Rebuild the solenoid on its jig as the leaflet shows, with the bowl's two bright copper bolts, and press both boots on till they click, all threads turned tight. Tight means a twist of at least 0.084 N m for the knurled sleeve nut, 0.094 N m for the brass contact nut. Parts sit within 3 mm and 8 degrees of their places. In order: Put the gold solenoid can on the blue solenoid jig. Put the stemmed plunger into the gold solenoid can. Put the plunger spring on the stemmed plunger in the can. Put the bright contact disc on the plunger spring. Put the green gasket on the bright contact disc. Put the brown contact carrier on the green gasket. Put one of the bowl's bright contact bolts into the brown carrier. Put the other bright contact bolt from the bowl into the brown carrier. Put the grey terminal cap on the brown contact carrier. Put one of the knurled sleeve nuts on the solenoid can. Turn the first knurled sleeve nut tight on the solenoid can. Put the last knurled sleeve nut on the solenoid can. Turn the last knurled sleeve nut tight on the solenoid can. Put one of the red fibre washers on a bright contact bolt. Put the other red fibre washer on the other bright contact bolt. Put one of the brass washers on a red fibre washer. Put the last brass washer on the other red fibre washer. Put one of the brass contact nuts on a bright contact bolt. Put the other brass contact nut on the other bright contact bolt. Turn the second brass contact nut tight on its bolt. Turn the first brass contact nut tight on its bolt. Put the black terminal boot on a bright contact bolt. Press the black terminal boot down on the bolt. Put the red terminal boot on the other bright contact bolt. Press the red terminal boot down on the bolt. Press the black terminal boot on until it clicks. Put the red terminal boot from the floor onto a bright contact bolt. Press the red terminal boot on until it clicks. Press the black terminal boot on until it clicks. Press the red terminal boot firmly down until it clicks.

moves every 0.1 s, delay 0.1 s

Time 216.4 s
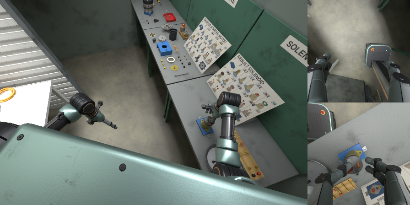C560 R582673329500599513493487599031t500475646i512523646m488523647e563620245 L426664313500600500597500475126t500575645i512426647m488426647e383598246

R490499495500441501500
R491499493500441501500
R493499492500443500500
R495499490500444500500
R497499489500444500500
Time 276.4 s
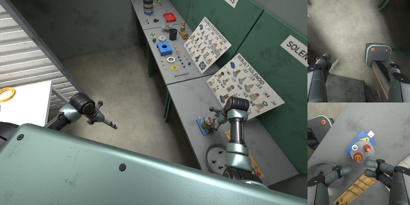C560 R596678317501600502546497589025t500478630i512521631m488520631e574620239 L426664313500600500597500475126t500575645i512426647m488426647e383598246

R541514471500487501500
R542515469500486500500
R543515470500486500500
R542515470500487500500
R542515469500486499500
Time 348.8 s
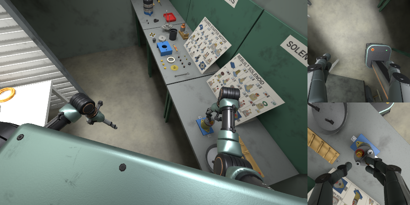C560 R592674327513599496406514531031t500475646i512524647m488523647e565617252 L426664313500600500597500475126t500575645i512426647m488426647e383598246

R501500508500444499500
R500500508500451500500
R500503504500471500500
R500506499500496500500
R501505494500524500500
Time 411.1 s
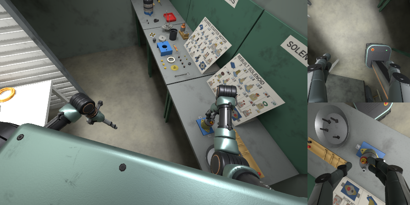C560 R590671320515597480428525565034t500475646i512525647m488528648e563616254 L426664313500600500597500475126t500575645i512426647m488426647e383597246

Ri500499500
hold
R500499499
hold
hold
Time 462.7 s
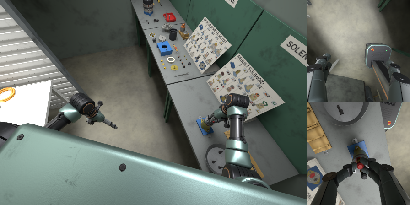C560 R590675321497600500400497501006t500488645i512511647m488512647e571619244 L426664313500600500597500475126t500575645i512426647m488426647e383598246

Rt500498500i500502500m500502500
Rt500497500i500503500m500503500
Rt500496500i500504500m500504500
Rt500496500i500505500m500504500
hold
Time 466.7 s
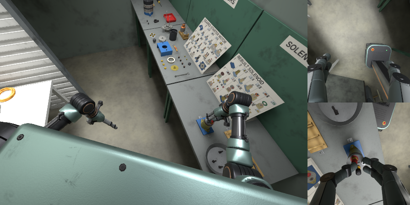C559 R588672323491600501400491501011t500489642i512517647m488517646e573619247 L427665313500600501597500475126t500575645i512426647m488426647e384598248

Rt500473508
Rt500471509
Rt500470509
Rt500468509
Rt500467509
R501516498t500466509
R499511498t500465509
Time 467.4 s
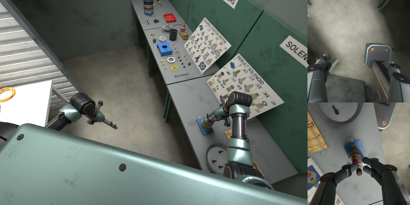C559 R588672323491600501400491501012t500488642i512517647m488517646e573619247 L427664313500600501597500475126t500575645i512426647m488426647e385598248

R498508498t500466508
R499505498t500468506
R500503498
R500502499t500477503
R501500499t500485502
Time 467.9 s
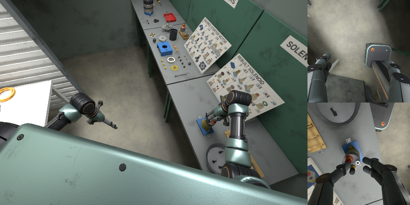C559 R585669322491600500400491501034t500466649i512517647m488517646e571619246 L427664313500600500597500475126t500575645i512426647m488426647e384598247

R501497498t500493501
R501494499t500516498
Rt500522496
Rt500520496
hold
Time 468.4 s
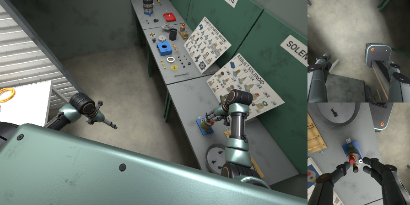C560 R585668321490600500400490501023t500477647i512517647m488517646e570619245 L426664313500600500597500475126t500575645i512426647m488426647e383597246

Rt500504499i500501500
R501496499m500501500
R502493499
R507498499500500497500
R512506498500500495500
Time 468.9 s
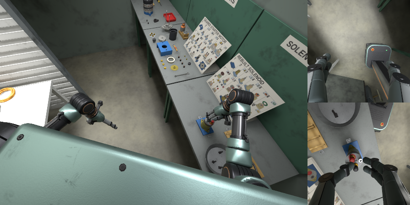C560 R586667321492600500400492501020t500481646i512518647m488518646e571619245 L426664313500600500597500475126t500575645i512426647m488426647e383598246

R511508498500500496500
R508506498500500497500
hold
hold
R500500499
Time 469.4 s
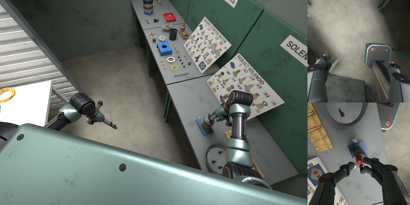C560 R590670321496600500400496501020t500481646i512518647m488518646e571619245 L426664313500600500597500475126t500575645i512426647m488426647e383598246

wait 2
R501503499
R501507499
R500509499
R500509499
R500507498
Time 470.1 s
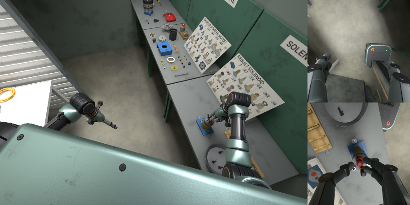C560 R590674321496600500400496501020t500481646i512518647m488518646e571619244 L426664313500600500597500475126t500575645i512426647m488426647e383598246

R500505498
R500502499
hold
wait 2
Rt500506500i500494500m500496501
hold
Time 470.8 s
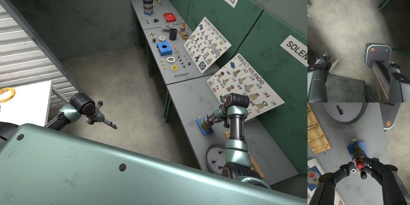C560 R590675321496600500400496501018t500482646i512517647m488518647e571619244 L426664313500600500597500475126t500575645i512426647m488426647e383598246

Rt500506500i500494500m500495500
Rt500506500i500494500m500494500
Rt500506500i500494500m500494500
Rt500502499i500498499m500498499
Rt500502498
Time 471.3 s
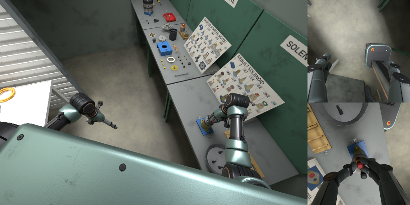C560 R590675321496600500400496501007t500488647i512511648m488513648e571619244 L426664313500600500597500475126t500575645i512426647m488426647e383598246

hold
hold
hold
hold
R500498498501500499500
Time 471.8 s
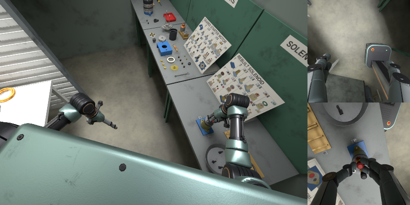C560 R590675321496600500400496501008t500488646i512511647m488513647e571619244 L426664313500600500597500475126t500575645i512426647m488426647e383598246

R500498498
R500497499
R500497499
hold
hold
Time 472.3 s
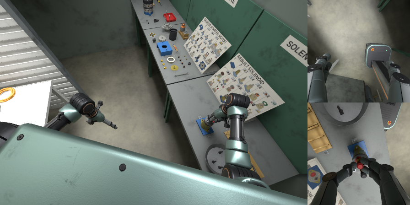C560 R590674321497600501400497501008t500488646i512511647m488513647e570619244 L426664313500600500597500475126t500575645i512426647m488426647e383598246

hold
R501499499
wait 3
R500496499
R500493499
R500492499
R500492499
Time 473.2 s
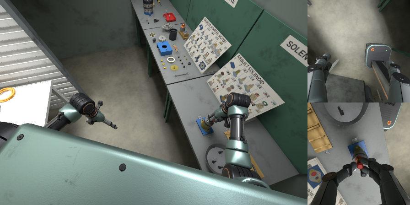C560 R590672321497600500400497501008t500488646i512511647m488513647e571619244 L426664313500600500597500475126t500575645i512426647m488426647e383598246

hold
hold
R501503499
R501506499
R500507499
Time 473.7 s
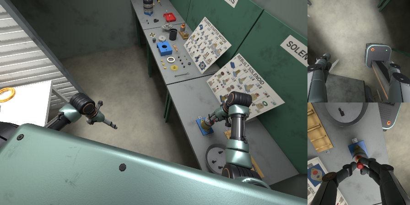C560 R590671321497600501400497501008t500488646i512511647m488513647e571619244 L426664313500600500597500475126t500575645i512426647m488426647e383598246

R500506499
R500505498
R500504498
hold
hold
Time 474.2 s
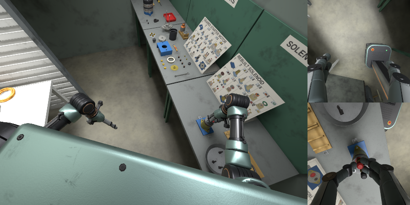C560 R590675321497600500400497501008t500488646i512511647m488513647e570619244 L426664313500600500597500475126t500575645i512426647m488426647e383598246

hold
Rt500501500i500499500m500499500
Rt500501500i500499500m500499500
Rt500498500i500502500m500502500
Rt500497500i500503500m500503500
Rt500496500i500505500m500505500
Rt500496500i500505500
Rm500501500
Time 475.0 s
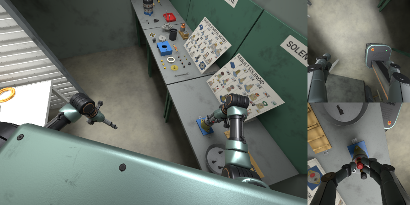C560 R590675321497600500400497501015t500484646i512515647m488517647e570619244 L426664313500600500597500475126t500575645i512426647m488426647e383598246

hold
hold
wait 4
R501493499
R500487499
R495485500500500502500
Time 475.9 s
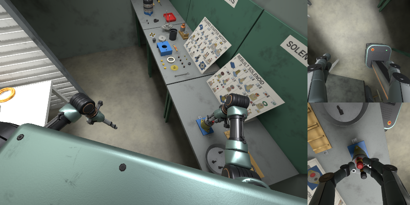C560 R590673321497600501400497501018t500482646i512517647m488517647e571619244 L426664313500600500597500475126t500575645i512426647m488426647e383598246

R491487500500500504500
R489494500500500505500
R490502500500500505500
R495505499
R501505499
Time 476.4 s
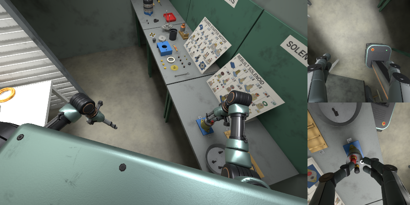C560 R585670321490600500400490501018t500482646i512517647m488517647e570619244 L426664313500600500597500475126t500575645i512426647m488426647e383598246

R502506499
R502507499
R501507499
R500507499499500501500t500496502
Rt500495502
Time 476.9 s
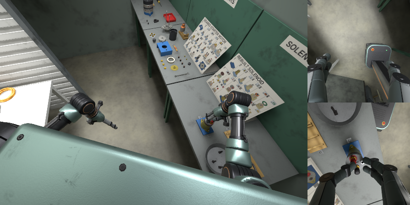C559 R586671322491600501400491501015t500485644i512517647m488517647e571619246 L426664313500600500597500475126t500575645i512426647m488426647e383598247

Rt500494503
Rt500493503
R501508498
R502511498t500492503
R502512498t500491504
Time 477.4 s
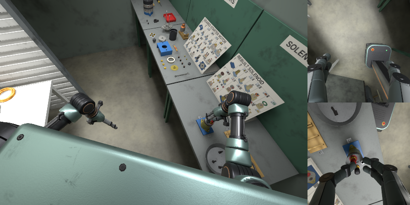C559 R587671322491600500400491501015t500485644i512517647m488517647e571619246 L427664313500600500597500475126t500575645i512426647m488426647e384598247

R501514498
R500516498t500490504
R500518497t500489505
R499520498t500487506
R499522498t500486506
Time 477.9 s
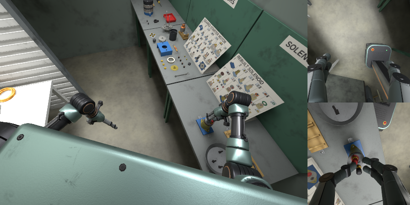C559 R588672323492600501400492501013t500487642i512517647m488517647e572619247 L427665313500600501597500475126t500575645i512426647m488426647e384598248

R498522497t500484507
Rt500482507
Rt500481508
Rt500480508
Rt500478508
R498517498t500478508
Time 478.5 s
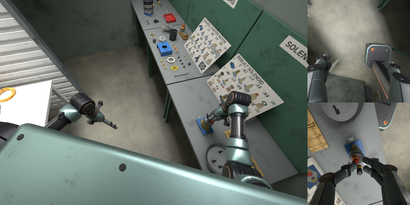C559 R588672324493600501400493501013t500487642i512517647m488517647e572619247 L427665314500600501597500475126t500575645i512426647m488426647e384598248

R498512498t500477508
R497509498
R497506498
R499507498
Rt500485504
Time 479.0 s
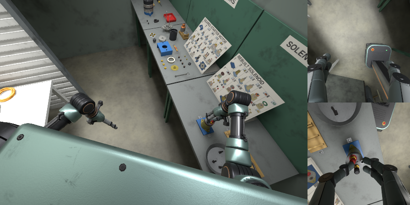C559 R586671322491600500400491501025t500475648i512517647m488517647e571619246 L427664313500600500597500475126t500575645i512426647m488426647e384598247

Rt500496501
R501499498t500511498
Rt500515496
Rt500514496
R499499498t500510496
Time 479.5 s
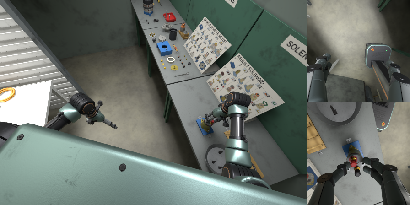C560 R586673321490600500400490501026t500474648i512517647m488517647e571619245 L426664313500600500597500475126t500575645i512426647m488426647e383597246

R498499499t500509497
R498499499t500508497
hold
Rt500500499
Rt500498501
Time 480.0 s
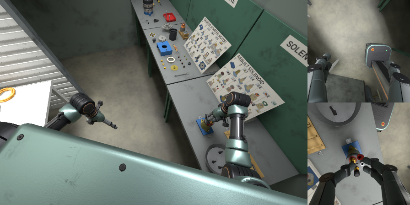C560 R585673321490600500400490501016t500484644i512517647m488517647e571619244 L426664313500600500597500475126t500575645i512426647m488426647e383598246

hold
hold
hold
hold
hold
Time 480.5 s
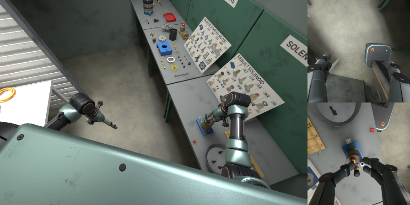C560 R585673321490600500401490501018t500482646i512517647m488517647e570619244 L426664313500600500597500475126t500575645i512426647m488426647e383598246

hold
hold
hold
hold
hold
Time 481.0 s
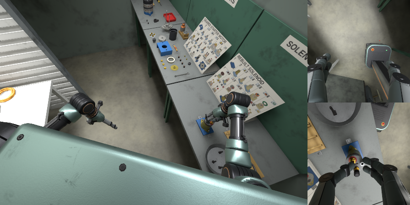C560 R585673321490600500400490501018t500482646i512517647m488517647e570619244 L426664313500600500597500475126t500575645i512426647m488426647e383598246

hold
hold
hold
hold
hold
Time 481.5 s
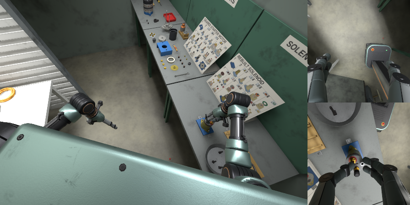C560 R585673321490600500400490501018t500482646i512517647m488517647e571619244 L426664313500600500597500475126t500575645i512426647m488426647e383598246

hold
hold
hold
hold
hold
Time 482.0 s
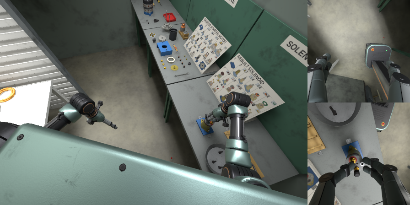C560 R585673321490600500400490501018t500482646i512517647m488517647e570619244 L426664313500600500597500475126t500575645i512426647m488426647e383598246

hold
hold
hold
hold
hold
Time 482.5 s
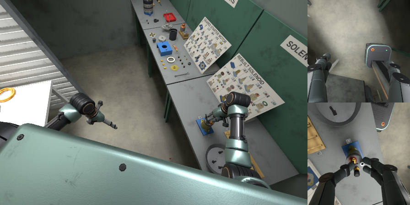C560 R585673321490600500400490501018t500482646i512517647m488517647e570619244 L426664313500600500597500475126t500575645i512426647m488426647e383598246

hold
hold
hold
hold
hold
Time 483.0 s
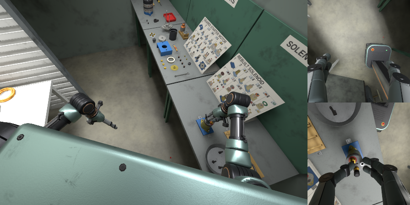C560 R585673321490600500400490501018t500482646i512517647m488517647e570619244 L426664313500600500597500475126t500575645i512426647m488426647e383598246

hold
hold
hold
R500494499
R500489499500502500500
